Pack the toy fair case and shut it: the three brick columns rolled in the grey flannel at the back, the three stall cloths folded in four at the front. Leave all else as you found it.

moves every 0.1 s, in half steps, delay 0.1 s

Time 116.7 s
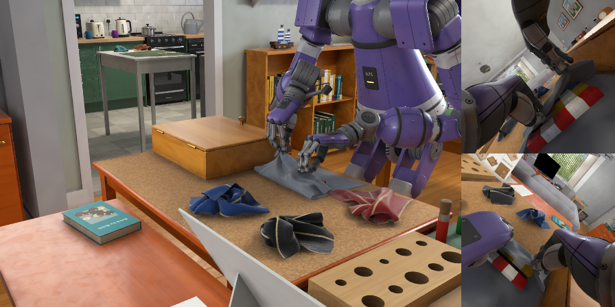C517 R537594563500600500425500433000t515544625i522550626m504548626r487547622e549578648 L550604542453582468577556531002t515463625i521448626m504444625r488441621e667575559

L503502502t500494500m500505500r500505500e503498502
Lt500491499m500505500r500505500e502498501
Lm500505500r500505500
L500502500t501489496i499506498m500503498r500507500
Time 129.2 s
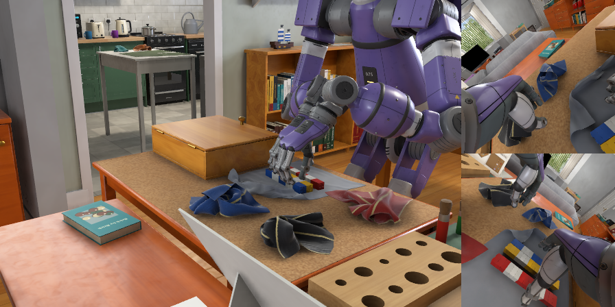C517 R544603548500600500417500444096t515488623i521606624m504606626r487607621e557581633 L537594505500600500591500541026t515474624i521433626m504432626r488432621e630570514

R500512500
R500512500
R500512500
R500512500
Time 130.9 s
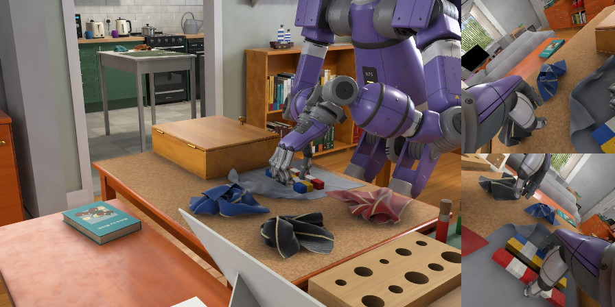C517 R543609548500600500417500444074t515502624i521590625m504592625r488591621e558581635 L537594505500600500591500541026t515474624i521433626m504432626r488432621e630570514

Rt500503500i500495500m500492501r500494500
Rt500506500i500497500m500500501r500495500
Rt500511500i500495500m500500499r500496500
Rt501514499i500493500m500498499
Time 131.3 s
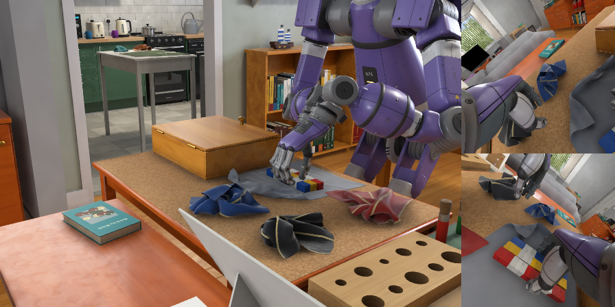C517 R543609548500600500417500444059t515511624i521584625m504586626r488583621e558581635 L537594505500600500591500541026t515474624i521433626m504432626r488432621e630570514

Rt501512499r500497500
Rt500511499i500492500m500497500r500498500
Ri500491499m500497500
Rm500497500
Rt500511499i500492499
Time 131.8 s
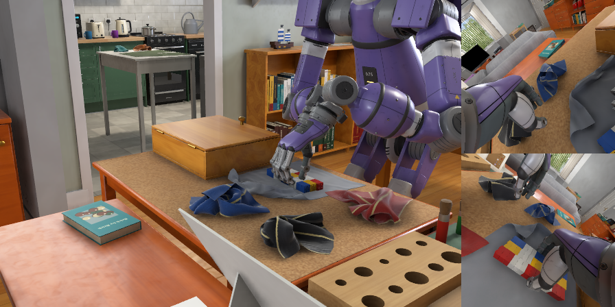C517 R543609548500600500417500444056t515513624i521583625m504583625r487583622e558581635 L537594505500600500591500541026t515474624i521433626m504432626r488432621e630570514

Rr500498500
hold
hold
R501500498
R503500499
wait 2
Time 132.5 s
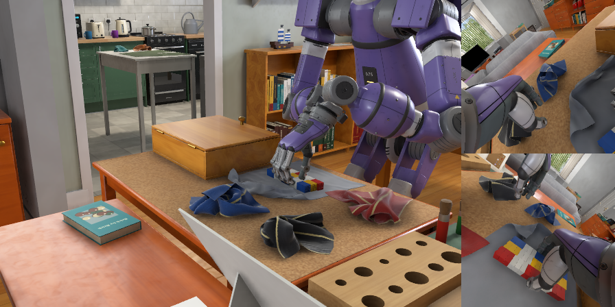C517 R544609548500600500417500444056t515512624i521583625m504583625r487582622e558581635 L537594505500600500591500541026t515474624i521433626m504432626r488432621e630570514

hold
R502500501
Rt500511499
R502500501500498500500
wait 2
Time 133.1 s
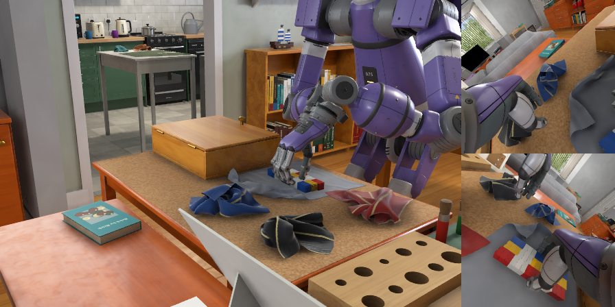C517 R544609548500600500418500443056t515512624i521583625m504583625r487582622e558581635 L537594505500600500591500541026t515474624i521433626m504432626r488432621e630570514

Rt499511499
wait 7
L498500506500506500500t500495500i500506500m500506500r500504500
L495502511500512500500
L489504517500520500500t500495500i500506500m500506500r500504500
L485504522500526500500t500496500i500506500m500506500r500504500
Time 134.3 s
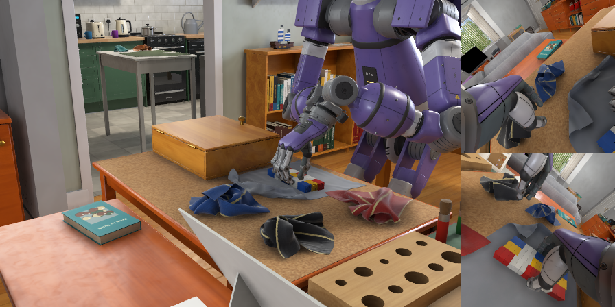C517 R544609548500600500418500443056t515512624i521583625m504583625r487582622e558581635 L536594506500600500593500535017t515470624i521438626m504438626r488435621e630569514

L483504525500530500500t500496500i500506500m500506500r500504500
L485504526500530500500t500496500r500504500
L486504524500530500500t500496500r500504500
L486504524500530500500t500497499i500503499m500502499r500504500
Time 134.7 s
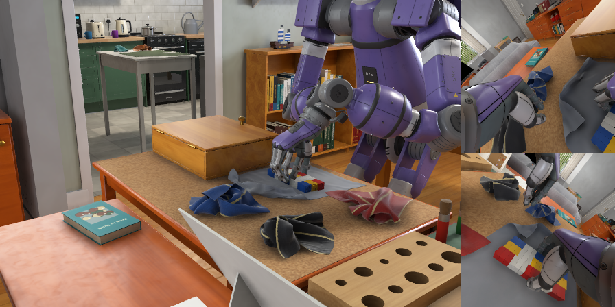C517 R544609548500600500418500443056t515512624i521583625m504583625r487582622e558581635 L533595511500600500599500515007t516465624i521444626m504444626r488440621e628568512

L484504523502528501500t500491497i500505498m500503498
L483504525502528501500t500499500i500501500m500500499
L485506526500528500500t499500501i500498501m500499501
L485506526500530500500i500497501m500498501
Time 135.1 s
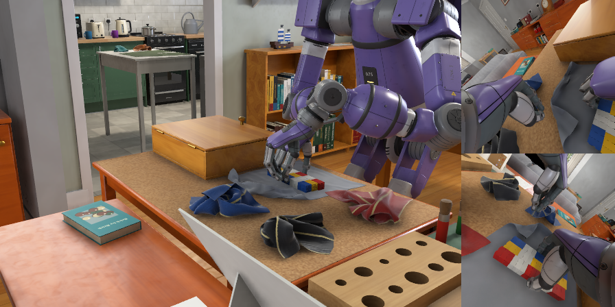C517 R544609548500600500418500443056t515512624i521583625m504583625r487582622e558581635 L530596517500600500600500494000t515461623i521446625m504445624r488443621e625567510

L488510525500528500500
L488512525502528501500
L488518528502526501500
L489520527500526500500
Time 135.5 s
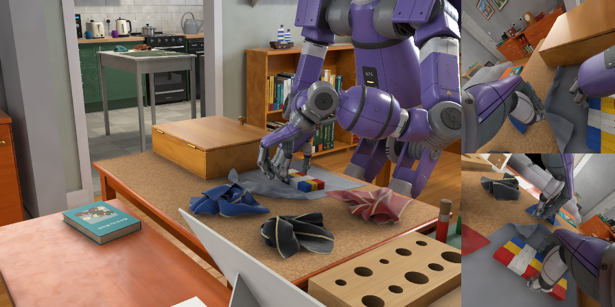C517 R544609548500600500418500443056t515512624i521583625m504583625r487582622e558581635 L527598522500600500597500474003t515462624i521444626m504444625r488443621e622566510

L490520525500524500500
L491520520500520500500
L493522517500516500500
L496520514500510500500
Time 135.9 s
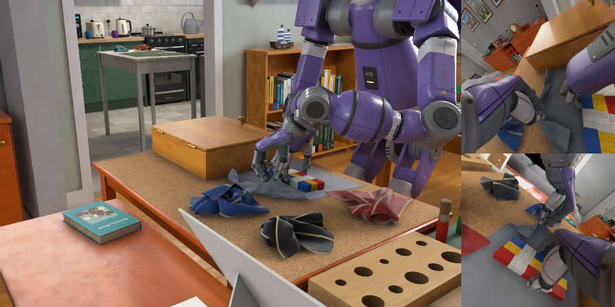C517 R544609548500600500418500443056t515512624i521583625m504583625r487582622e558581635 L525603527500600500591500459003t515462624i521444626m504444625r488443621e619566511

L498520506500506500500
L499520502
Rr501498500 L499520502
L499520502
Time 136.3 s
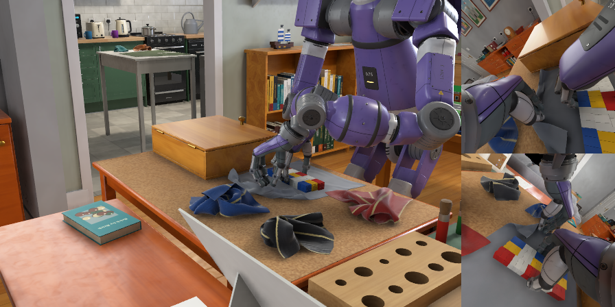C517 R544609548500600500418500443056t515512624i521583625m504583625r487582622e558581635 L525607528500600500590500456003t515462624i521444626m504444625r488443621e618567512

L499516502
L500512500
L500506500
Rt500511499
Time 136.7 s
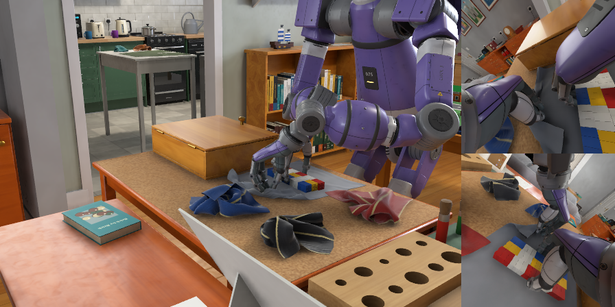C517 R544609548500600500418500443056t515512624i521583625m504583625r488583622e558581635 L525610528500600500590500456003t515462624i521444626m504444625r488443621e618567513

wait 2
L502500497
Rr500498500 L503500492
L506500484
L506500480
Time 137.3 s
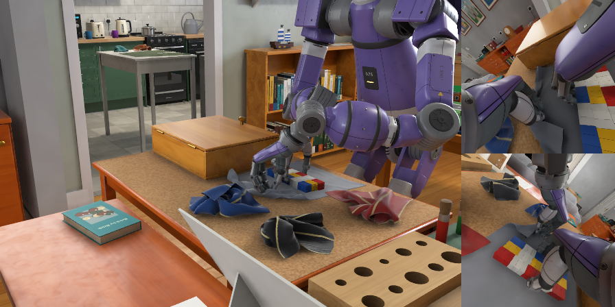C517 R544609548500600500418500443056t515512624i521583625m504583625r488583622e558581635 L525610527500600500590500456003t515462624i521444626m504444625r488443621e619567512

L506500480
L506500480
L507500478
L507500478
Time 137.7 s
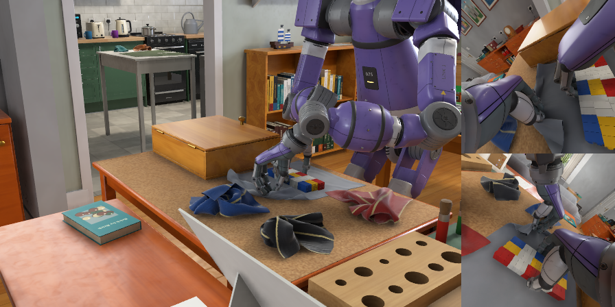C517 R544609548500600500418500443056t515512624i521583625m504583625r488583622e558581635 L526610523500600500590500456003t515462624i521444626m504444625r488443621e620566511

Rt501511499 L506500480
L505500479
L505500479
L506500480
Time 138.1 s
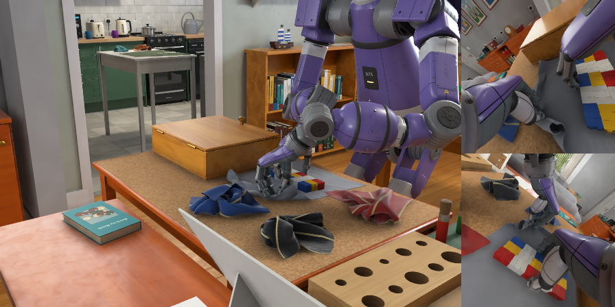C517 R544609548500600500418500443056t515512624i521583625m504583625r488583622e558581635 L527610519500600500590500456003t515462624i521444626m504444625r488443621e621565509

L506500480
L506500480
L505500479
L505500479
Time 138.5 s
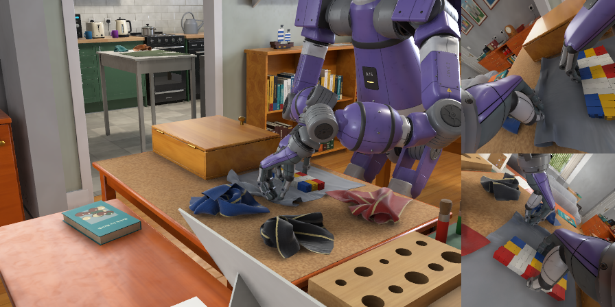C517 R544609548500600500418500443056t515512624i521583625m504583625r488582622e558581635 L529610515500600500590500456003t515462624i521444626m504444625r488443621e622564508

L506500480
L507500478
Rt500512499 L507500478
L506500480
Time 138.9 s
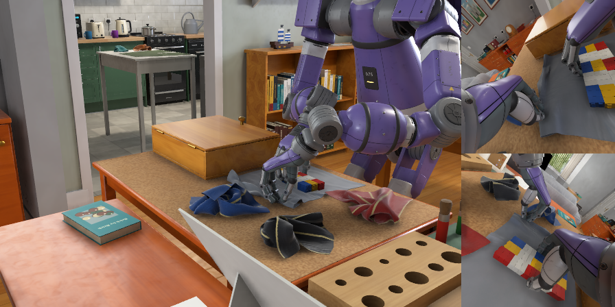C517 R544609548500600500418500443056t515512624i521583625m504583625r488582622e558581635 L530610510500600500590500456003t515462624i521444626m504444625r488443621e623563506

L508500481
L508498481
L508498481
L508500481
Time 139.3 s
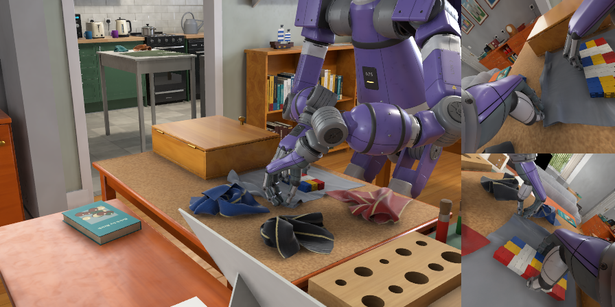C517 R544609548500600500418500443056t515512624i521583625m504583625r488582622e558581635 L532610506500600500590500456003t515462624i521444626m504444625r488443621e624562505

L509500480
L508498481
L507498486
L505500489
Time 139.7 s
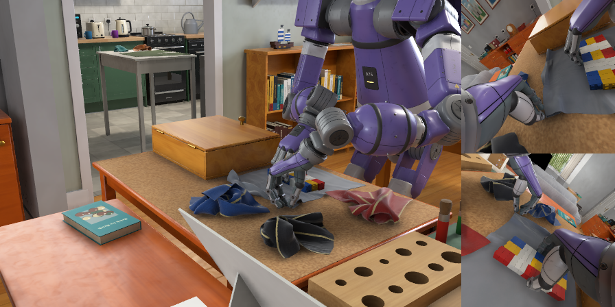C517 R544609548500600500418500443056t515512624i521583625m504583625r488582622e558581635 L533610502500600500590500456003t515462624i521444626m504444625r488443621e625561504

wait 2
L500500500
Rm501497500
Rt500509499i500495500m500498500
Rt500503500i500498500m500499500r500499500
Rt500499500i500501500m500501500r500501500
Rt500499500i500501500m500502500r500502500
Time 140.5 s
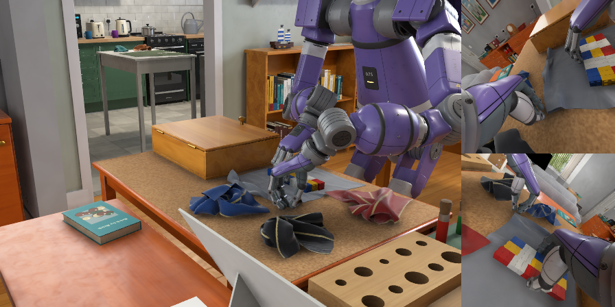C517 R544609548500600500418500443057t515512624i521583625m504583625r488582622e558581635 L534610501500600500590500456003t515462624i521444626m504444625r488443621e626561504

Rt500498500i500502500m500503500r500503500
Rt500498500i500503500m500503500r500503500
Rt500493500i500505500m500506500r500506500
Rt500492500i500506500m500506500r500507500
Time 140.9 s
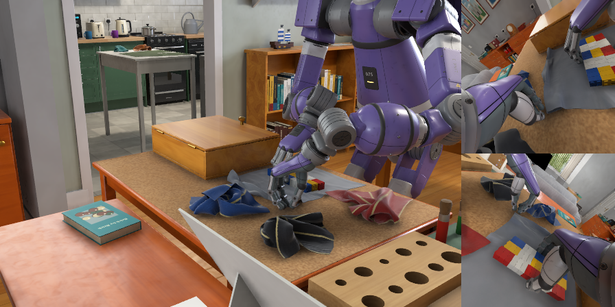C517 R544609548500600500418500443062t515509624i521586625m504587625r488586622e558581635 L534610501500600500590500456003t515462624i521444626m504444625r488443621e626561504

hold
hold
hold
hold
R500494500 L500494500500494500500t500503500i500498500m500498500r500498500
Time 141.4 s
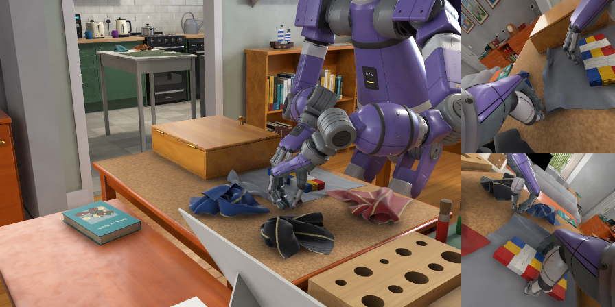C517 R544609548500600500418500443075t515502624i521591625m504592625r488592622e558581635 L534610501500600500590500456003t515462624i521444626m504444625r488443621e626561504

R500488500 L499486502500490500500t500509500i500492500m500492500r500492500
R497480501 L501476503500484500500t500514500i500487500m500487500r500490500
R497478501 L501472506500480500500t500517500i500483500m500485500r500486500
R497474501 L501470506500476500500t500518500i500482500m500483500r500484500
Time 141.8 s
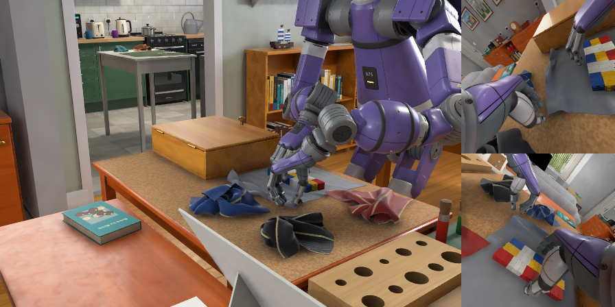C517 R544606548500600500418500443075t515502624i521591625m504592625r488592622e557581634 L534606502500600500593500464022t515472625i521435625m504434625r488435621e628561504

R498474503 L501470506500476500500t500518500i500482500m500482500r500481500
R494476506499500502500e487496498 L502472508501476503500t500518500i500482500m500481500r500483501
R487478508498498503500 L504476515499474504500r500486500
R479482513497498505500 L507482522499472504500
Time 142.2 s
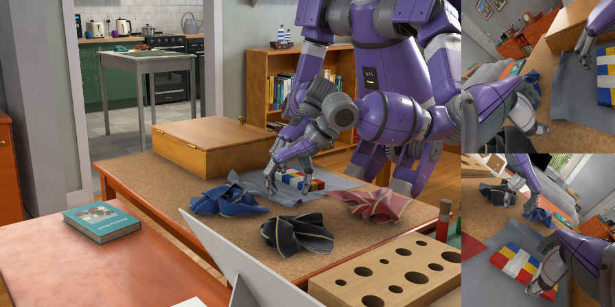C517 R543601549499600500418499443075t515502624i521591625m504592625r488592622e555580634 L534600503499600500598501480066t515493625i521412626m504412625r488413622e631561504

R473484518497496505500 L510486528498472506500
R471486519496496507500 L512490532498470506500
R469486520496496507500 L511490534497470508500
R468488522496496507500 L511490534497468508500
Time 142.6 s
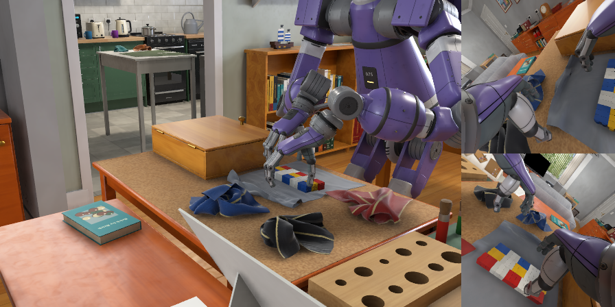C517 R537598552495600497419494441075t515502624i521591625m504592625r488592622e552579639 L536597509495600498600505501074t515498625i521408626m504408625r488408621e636566509

R468488522496496507500 L511490534497470508500
R468488522497496508500 L511490534497470508500
R468488522497494508500 L512490532497470508500
R467488521494494508500 L512490532497470508500
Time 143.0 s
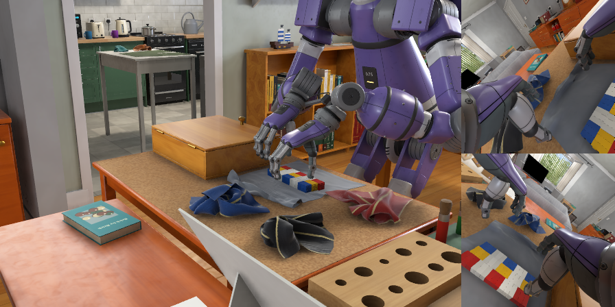C517 R531596557490599494422489439075t515502624i521591625m504592625r488592622e548578646 L538595516489599495597512523074t515498625i521408626m504408625r488408621e639572518

R469488520496496507500e477484538 L512490532497470508500
R474490517497498505500 L510492528498474506500
R481492511497498505500 L507496522499482504500
R491498506
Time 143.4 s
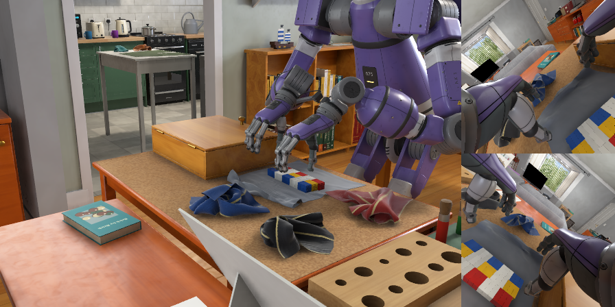C517 R524593560486599491424483437075t515502624i521591625m504592625r488592622e544575652 L540593522486599491590517541074t515498625i521408626m504408625r488408621e639576527

L501500503
R500500500 L500498500500500500500
hold
L500500500 B499500500
B492501500
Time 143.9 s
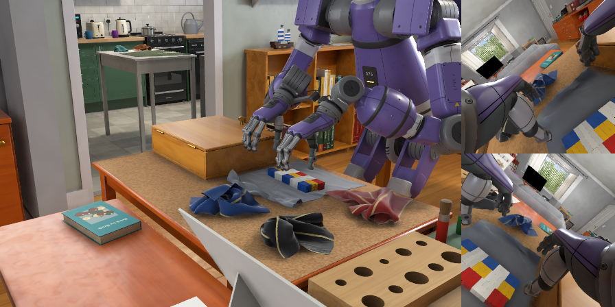C517 R524593561485598490424482437075t515502624i521591625m504592625r488592622e544575653 L541593522485598491589517543074t515498625i521408626m504408625r488408621e639577528

B479503500
B464504500
B451506500
B442507500
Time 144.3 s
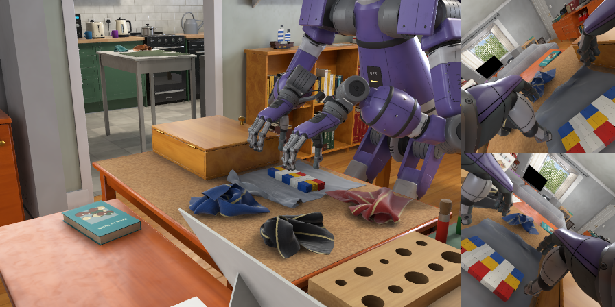C517 R532593565486599490424483437075t515502624i521591625m504592625r488592622e556575659 L549593527486599491589517543074t515498625i521408626m504408625r488408621e651576534

B439507500
B440507500
B446507499
B456505499
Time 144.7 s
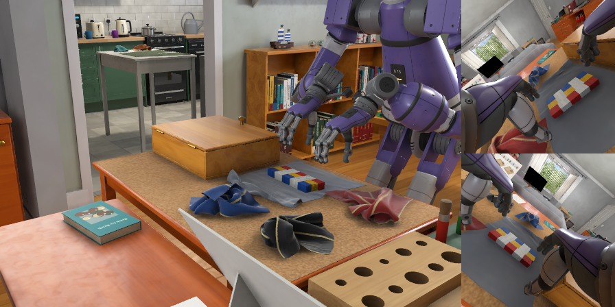C517 R555593577485598490424482437075t515502624i521591625m504592625r488592622e578575670 L572593539485598491589517543074t515498625i521408626m504408625r488408621e673577545

B469504500
B484502500
hold
hold
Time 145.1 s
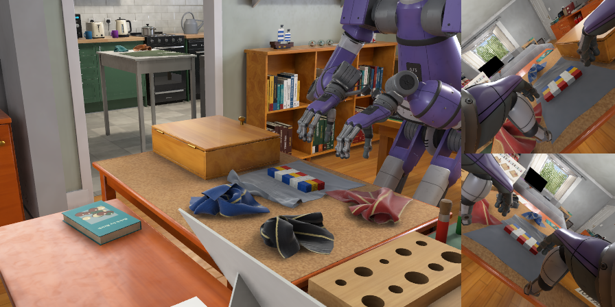C517 R566593582485598490424482437075t515502624i521591625m504592625r488592622e586575674 L582593544485598491589518543074t515498625i521408626m504408625r488408621e681577549

hold
hold
hold
hold
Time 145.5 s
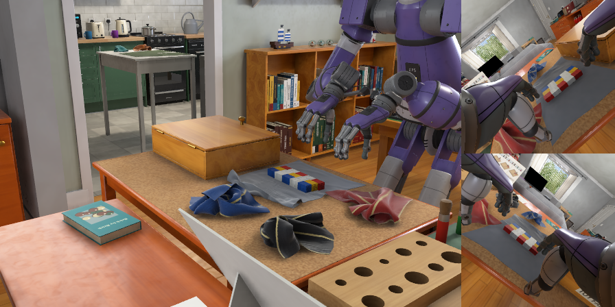C517 R565593582485598490424482437075t515502624i521591625m504592625r488592622e585575674 L581593543485598491589517543074t515498625i521408626m504408625r488408621e680576549

L498500499
hold
hold
R501504503497500505500 L502504504497500505500
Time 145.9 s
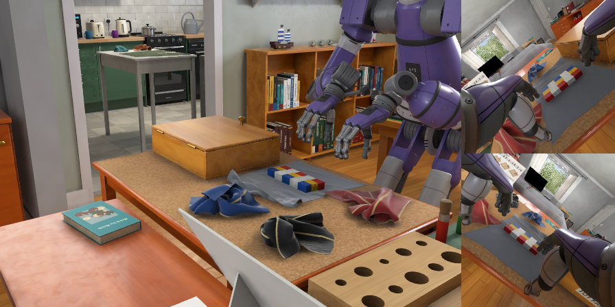C517 R565593582485598490424482437075t515502624i521591625m504592625r488592622e585575674 L581593543485598491589517543074t515498625i521408626m504408625r488408621e680576549

R501510506493500510500 L506510509493500510500
R502516508490498515500 L512516518490500515500
R503518509488498521500 L514518522487500520500
R504522512486498524500 L516522523484500523500
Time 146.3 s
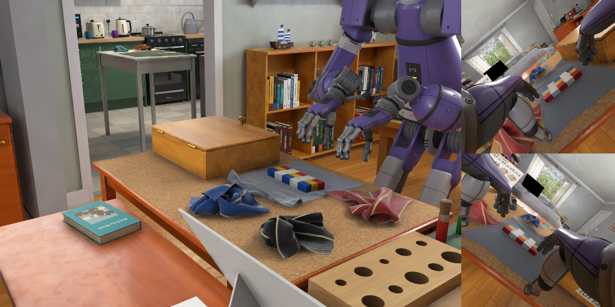C517 R565596583476596484427471438075t515502624i521591625m504592625r488592622e588575680 L583596546476596484586529541074t515498625i521408626m504408625r488408621e688577554

R504522512484498523500 L516522523484500523500
R502522511484498523500 L516522523484498523500
R503522509486498524500 L513522523484498523500
R503524509488498521500 L513524521485500519500
